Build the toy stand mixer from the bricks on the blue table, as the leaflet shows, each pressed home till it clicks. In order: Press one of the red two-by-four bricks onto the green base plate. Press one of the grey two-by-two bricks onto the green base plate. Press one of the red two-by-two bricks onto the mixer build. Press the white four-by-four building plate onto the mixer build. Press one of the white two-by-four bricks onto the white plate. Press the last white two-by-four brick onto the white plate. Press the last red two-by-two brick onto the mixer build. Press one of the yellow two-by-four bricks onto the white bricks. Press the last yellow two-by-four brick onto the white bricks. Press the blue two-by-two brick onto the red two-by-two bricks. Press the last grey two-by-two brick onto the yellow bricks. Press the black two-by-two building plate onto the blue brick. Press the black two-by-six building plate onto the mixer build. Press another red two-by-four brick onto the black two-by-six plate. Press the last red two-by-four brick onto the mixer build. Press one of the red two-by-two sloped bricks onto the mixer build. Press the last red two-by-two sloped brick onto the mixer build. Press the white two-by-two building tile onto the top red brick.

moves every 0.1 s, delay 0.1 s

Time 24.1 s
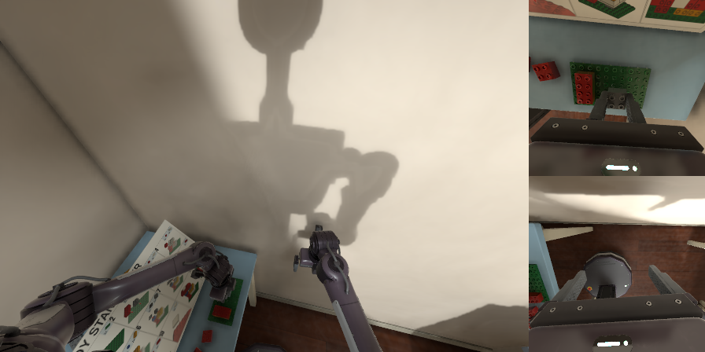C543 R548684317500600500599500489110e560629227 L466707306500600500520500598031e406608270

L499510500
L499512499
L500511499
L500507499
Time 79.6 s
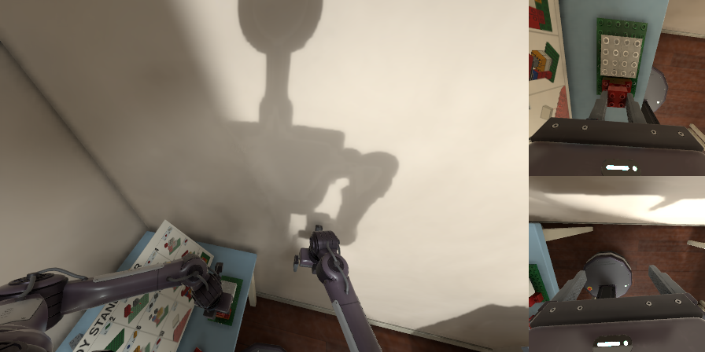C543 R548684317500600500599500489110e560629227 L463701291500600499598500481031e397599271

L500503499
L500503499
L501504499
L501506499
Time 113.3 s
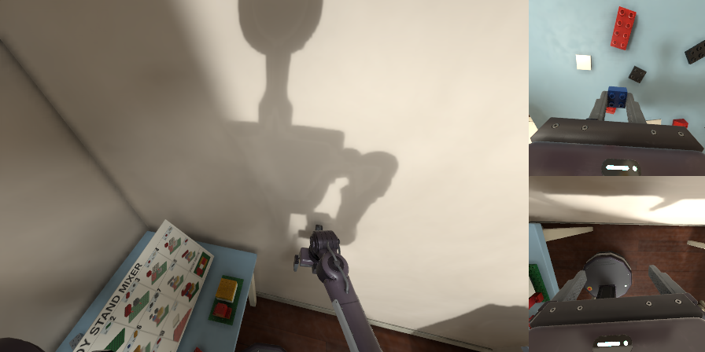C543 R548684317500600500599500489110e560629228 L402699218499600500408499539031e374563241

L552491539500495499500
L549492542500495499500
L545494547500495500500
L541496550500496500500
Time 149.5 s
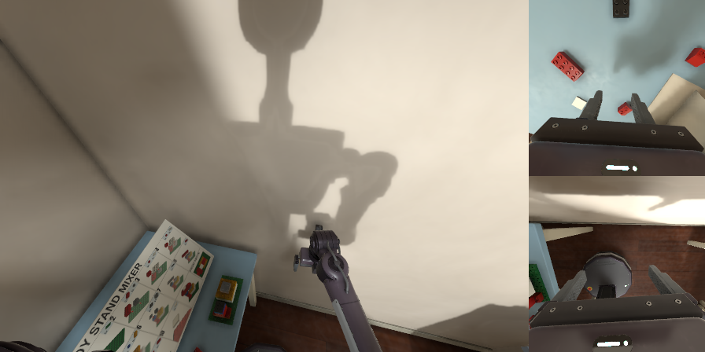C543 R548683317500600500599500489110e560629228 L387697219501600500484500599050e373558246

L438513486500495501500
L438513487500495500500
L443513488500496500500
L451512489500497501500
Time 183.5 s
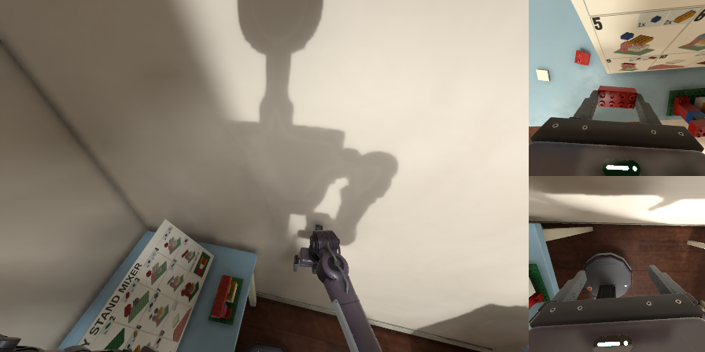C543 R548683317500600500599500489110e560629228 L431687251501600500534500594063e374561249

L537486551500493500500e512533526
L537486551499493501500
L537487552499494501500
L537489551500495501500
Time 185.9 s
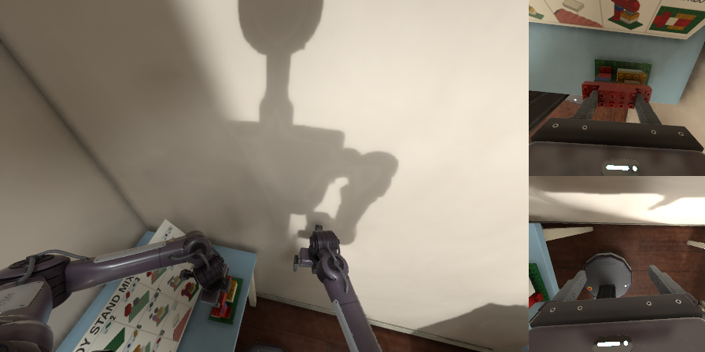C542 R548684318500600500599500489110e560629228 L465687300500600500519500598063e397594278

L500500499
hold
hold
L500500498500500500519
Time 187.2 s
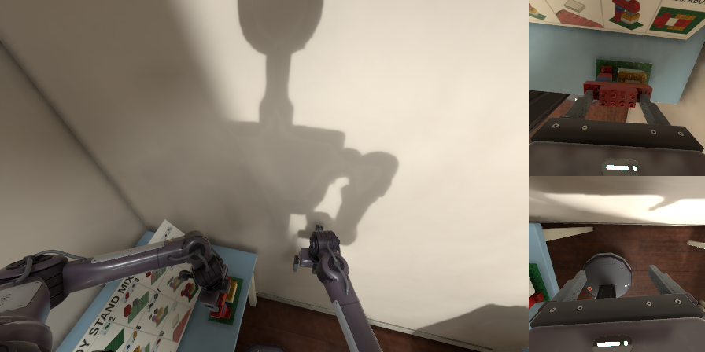C543 R548683317500600500599500489110e560629227 L465685299500600500519500598082e397593277

L484487466500488501500
L478498453500484500500
L474507445500481500500
L473514443500480500500e475476467
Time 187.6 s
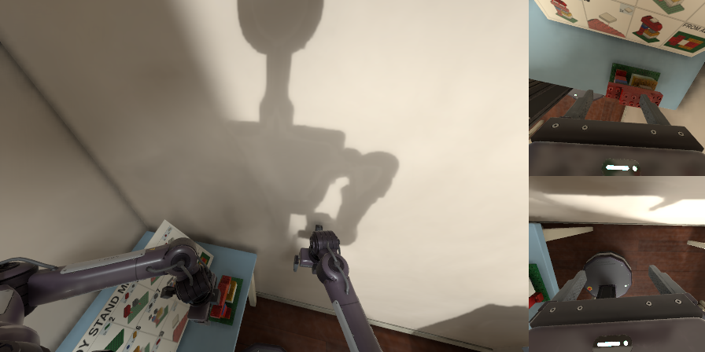C543 R547683317500600500599500489110e560629227 L458679286500600500502500600082e388588270

L475517444500481500500
L477517444500481500500
L477515443500480499500
L476513442500480499500
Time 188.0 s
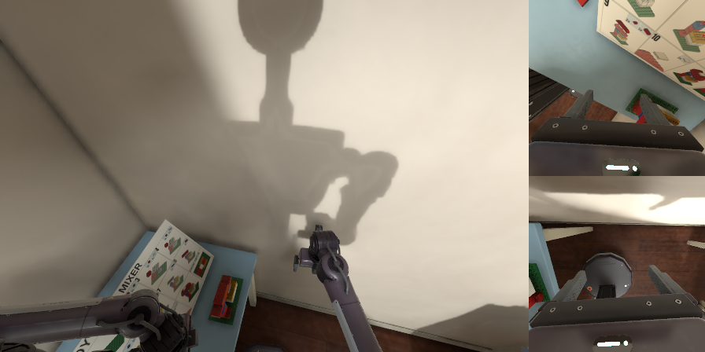C543 R548684317500600500599500489110e560629227 L447686261500600500472500596082e379578256

L475512442500480500500
L472513445501479500500
L468515450501479500500
L459520463501479500500
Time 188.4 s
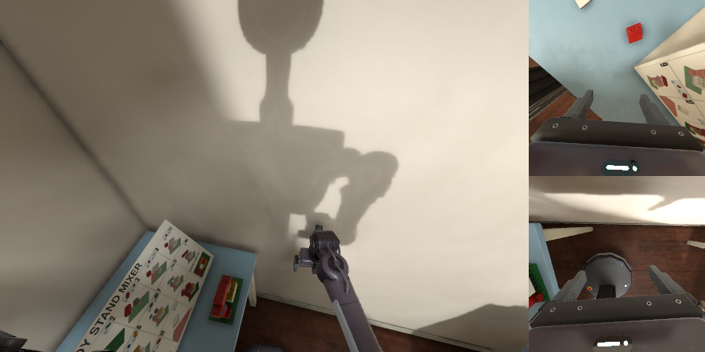C543 R548684317500600500599500489110e560629228 L435692237500600499444500583082e375571248

L454525478501479500500
L457526495500482500500
L466524507500486500500
L478518509500491500500
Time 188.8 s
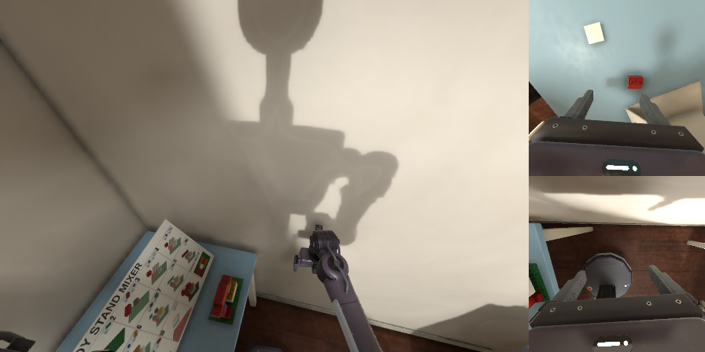C542 R548684318500600500599500489110e560629228 L417702227500600500422500562082e375571246

L489512505500496500500
L496506502
L500502499
hold
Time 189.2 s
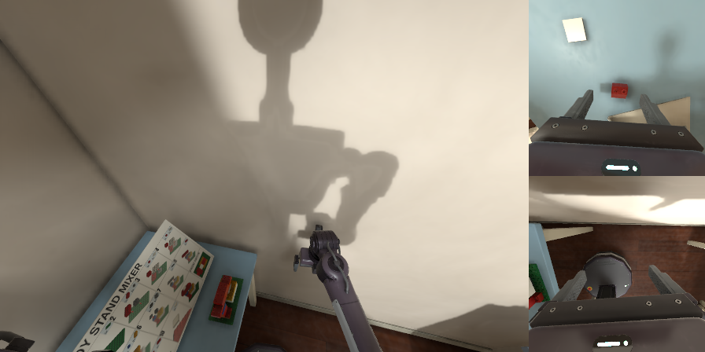C543 R548684317500600500599500489110e560629228 L410708229500600500417500555082e376572246

hold
L499507500499500500468
L497514501499501500500
L497515501
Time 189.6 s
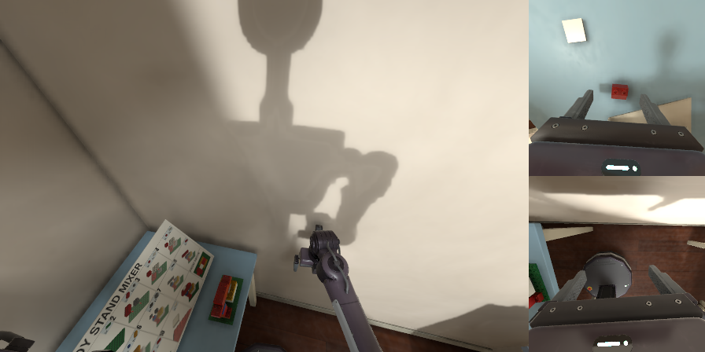C543 R548684317500600500599500489110e560629228 L410710229500600500417500555082e376573246

L499513500
L501507500
hold
L500500499
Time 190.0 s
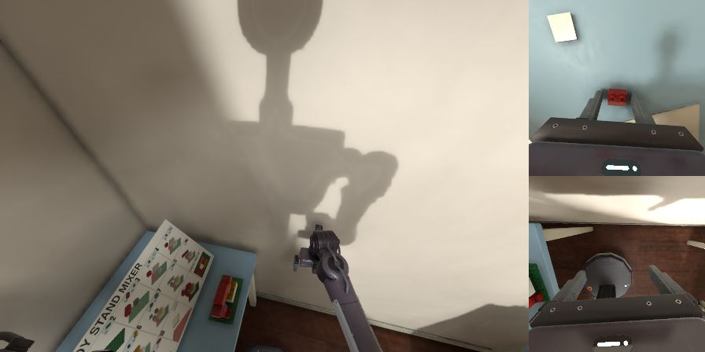C543 R548684317500600500599500489110e560629228 L409715230500600499417501556050e377578246

hold
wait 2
L501499500500500500469
hold
hold
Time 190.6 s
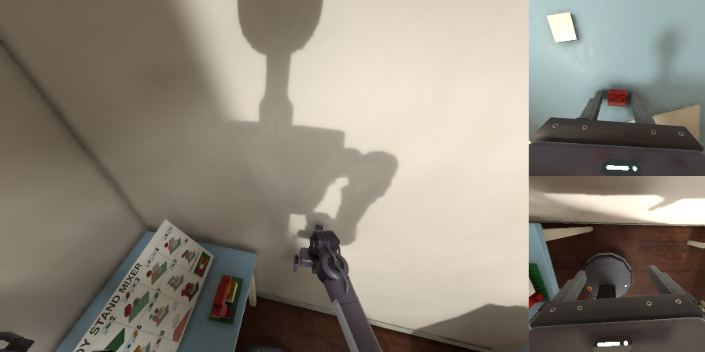C543 R548684317500600500599500489110e560629228 L409716230500600499417501556050e377578246

hold
hold
hold
hold
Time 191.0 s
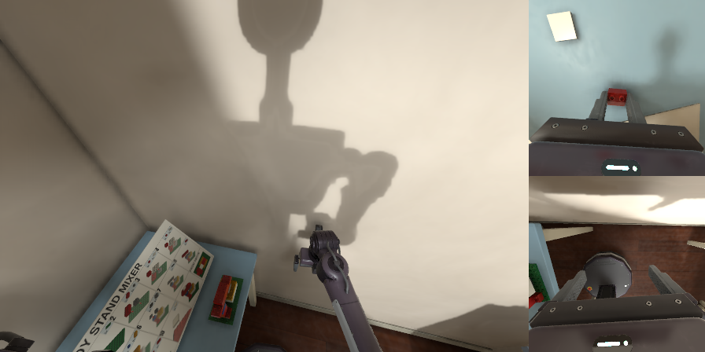C543 R548684317500600500599500489110e560629228 L409716230500600499417501556031e377578246

hold
L501493498
L501481498
L504472495501507500500
L510468490501519500500
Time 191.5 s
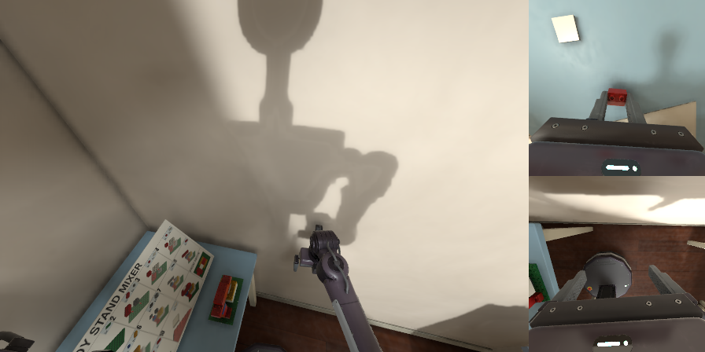C543 R548684317500600500599500489110e560629228 L409712230500600499417501556031e376575246

L518470490500529500500
L525474495500536500500
L530478507500540500500
L532482521500541500500
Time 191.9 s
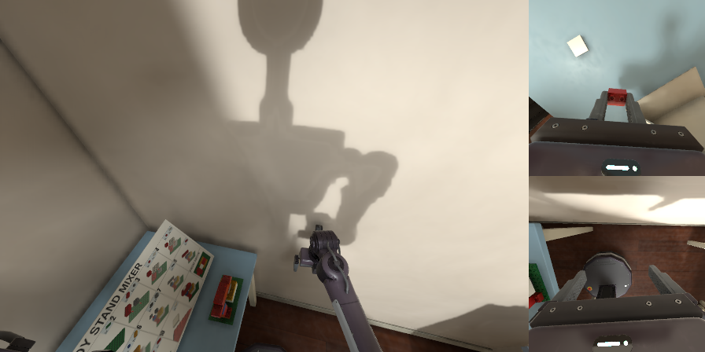C542 R548684317500600500599500489110e560629228 L416699227500600499446501584031e374567246

L532484531500540500500
L531485536501540500500
L530486538501541500500
L529487538500541500500
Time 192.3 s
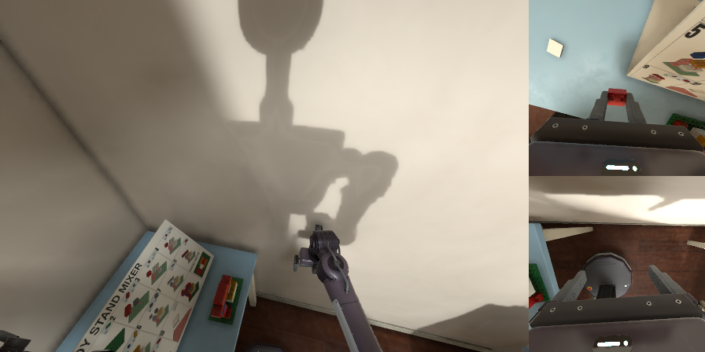C543 R548684317500600500599500489110e560629228 L429692239500600500505500600031e374566248

L528487539500540500500e505513515
L528487539500540500500
L528487540500540500500
L528487539500540501500
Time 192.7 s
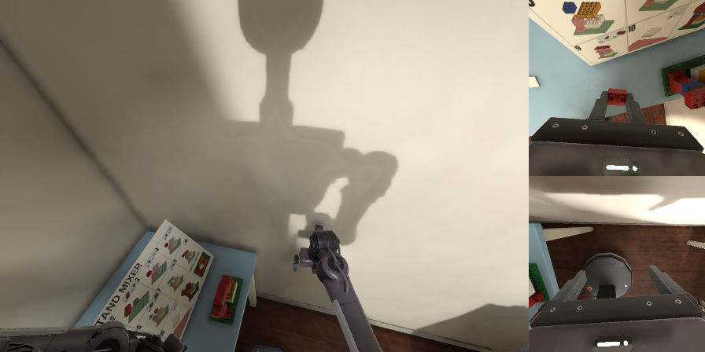C543 R548684317500600500599500489110e560629228 L442686257500600500562499578031e376571254

L527487539500540501500
L527487538500540501500
L526488536500539501500
L524490534500537500500
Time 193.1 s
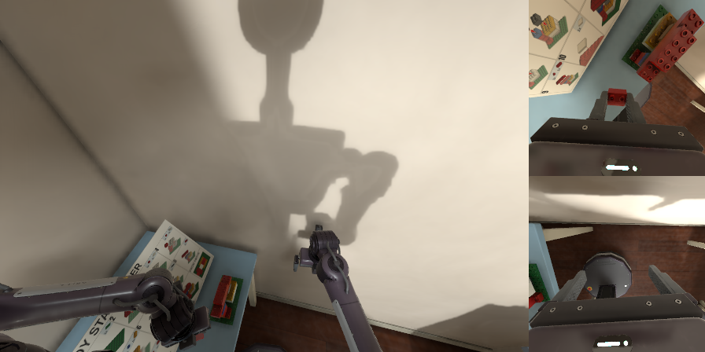C543 R548684317500600500599500489110e560629227 L454680274500600500596500527031e383583265

L519494528500530500500
L513500518500517501500
L507504508500507500500
L503504502500502500500
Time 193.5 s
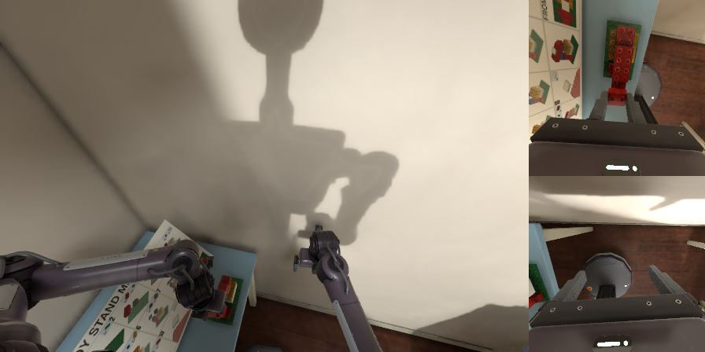C543 R548684317500600500599500489110e560629227 L462678287500600500599500484031e391589275

L501503499
hold
hold
hold
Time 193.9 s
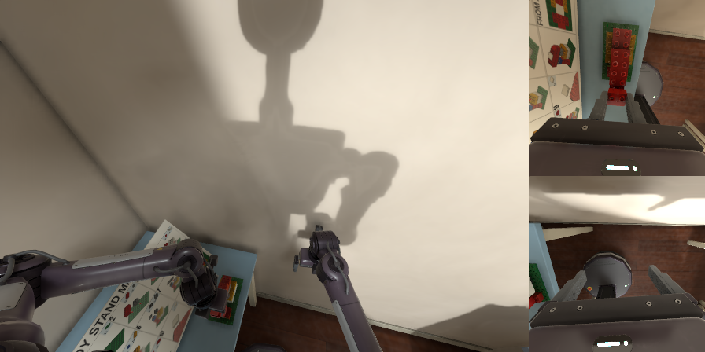C543 R548684317500600500599500489110e560629227 L463680288500600500598500482031e393589276

L500504499
L500509498
L501511498e501501501
L501510499
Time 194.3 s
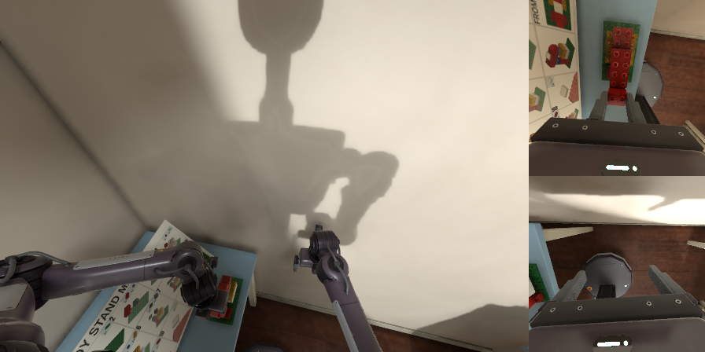C543 R548684317500600500599500489110e560629227 L463682287500600500598500482031e393590275

L501506501
L501502501
hold
L501501499
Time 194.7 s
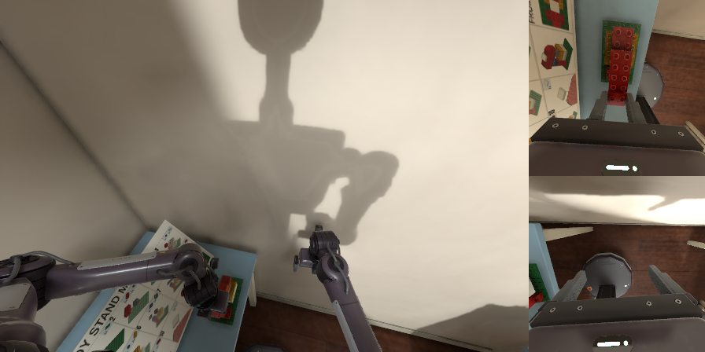C543 R548684317500600500599500489110e560629227 L463685288500600500598500482031e393590276

L501503499
L501505499
L501506499
L501507499
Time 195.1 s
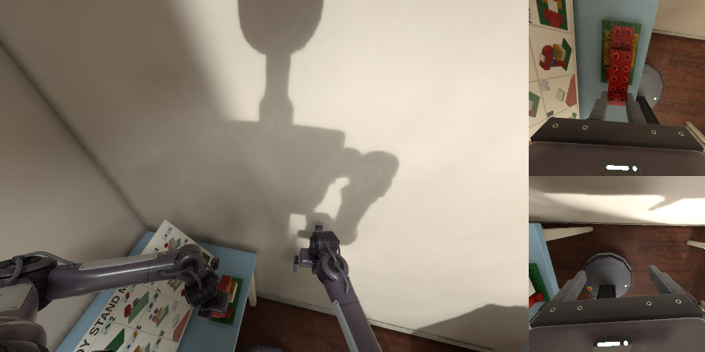C543 R548684317500600500599500489110e560629227 L463686288500600500598500482031e393591276

hold
hold
L500502499
L500500499
hold
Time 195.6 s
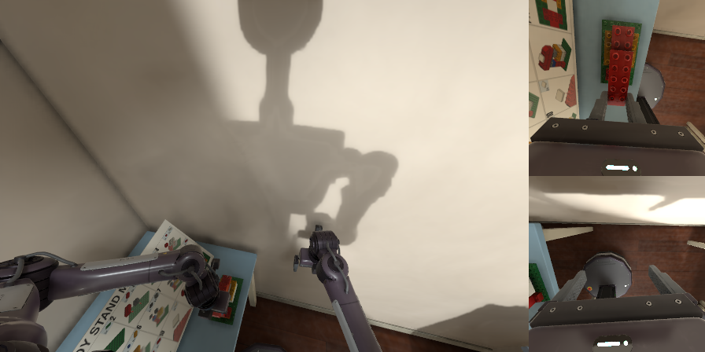C543 R548684317500600500599500489110e560629228 L463687289500600500598500482031e394591276

hold
hold
L501500499500500500519
hold
hold
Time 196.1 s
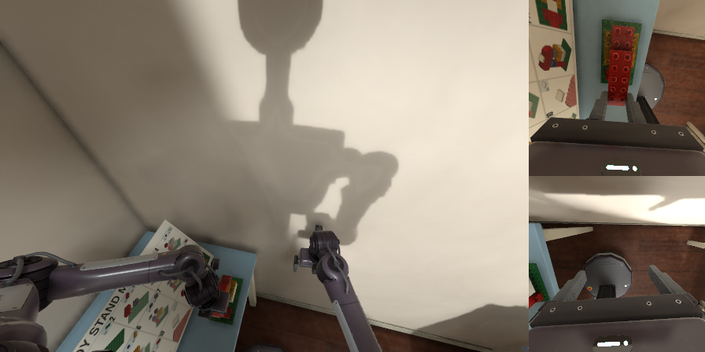C543 R548684317500600500599500489110e560629227 L463687288500600500598500482031e394591276

hold
hold
hold
L500497498
L499487497
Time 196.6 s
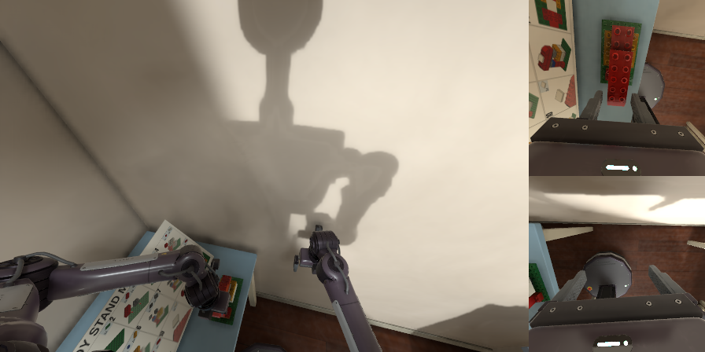C543 R548684317500600500599500489110e560629227 L463687288500600500598500482050e394591276

L496477494500498500500
L483476481500493500500
L469480467500487500500
L459486456500483500500
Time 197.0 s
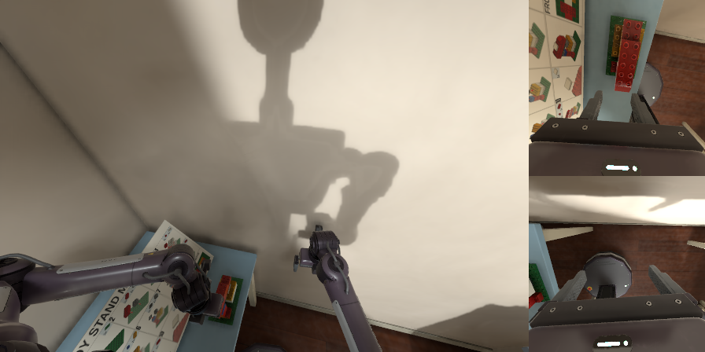C543 R547684317500600500599500489110e560629227 L457678282500600500599500490050e389587272

L454489452500481500500
L454491450500480500500
L456492449500480500500
L455493450500481500500
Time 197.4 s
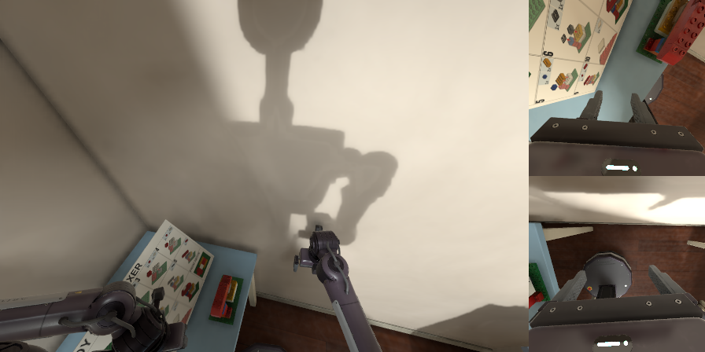C543 R548684317500600500599500489110e561629227 L438674262500600500598500519050e375565254

L453495453500481500500
L451497455501481500500e506452482
L449499456501482500500
L446503460501482500500
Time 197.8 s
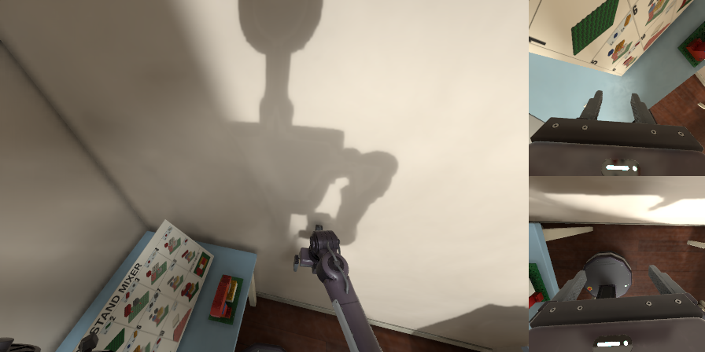C543 R548683317500600500599500489110e560629228 L416672241500600499589501546050e374539242

L443507464501482500500
L441511472501482500500
L440515481500482500500
L440521496500482500500
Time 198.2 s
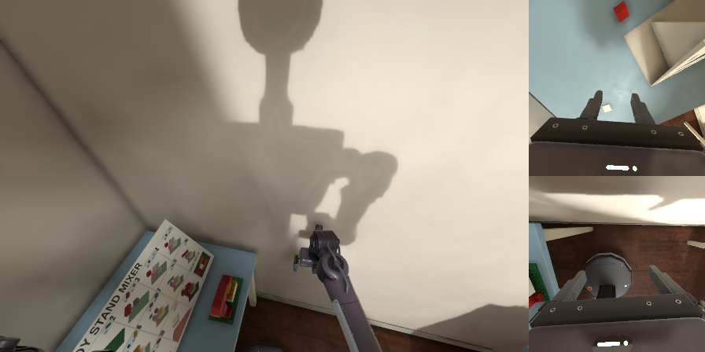C542 R548683317500600500599500489110e560629228 L390676228500600500573500569050e376533242

L443526512500482500500
L450529527500481500500
L460532538500481501500
L477535546499482501500
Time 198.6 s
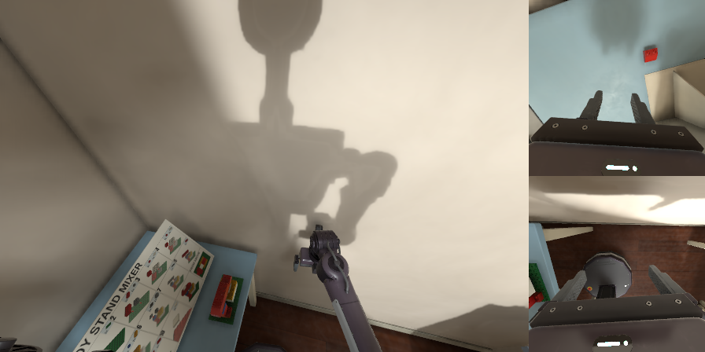C542 R548683318500600500599500489110e561629228 L367688235501600501550499586050e374542243

L492536550499483501500
L502533546500485501500
L506528537500488501500
L506520523500493500500
